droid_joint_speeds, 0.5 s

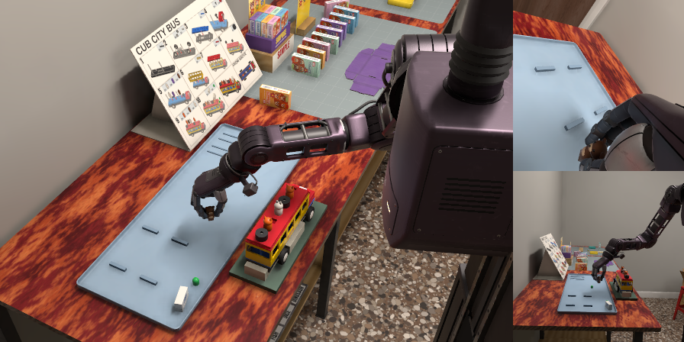R joints -4 39 -11 103 26 -54 16, 429 -275 86, 0 -1 -100, 100 7 0, 11, tips 13 27 105, 20 51 105, 5 50 105, -8 34 49, -18 34 45. Torso joints 805. Base. Camera 244 605 987, 7 -75 -66, -99 -10 0

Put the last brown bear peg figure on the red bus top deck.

[0.18, 0.69, -0.48, 0.00, 1.57, 0.26, -1.73, 1.00, 0.000, 0.000, 0.000, 0.000, 0.000, 0.000, 0.000, 0.000, 0.000, 0.000, 0.002, -0.002, -0.001, 0.002, -0.002, 0.000, 0.000, 0.000, 0.000]
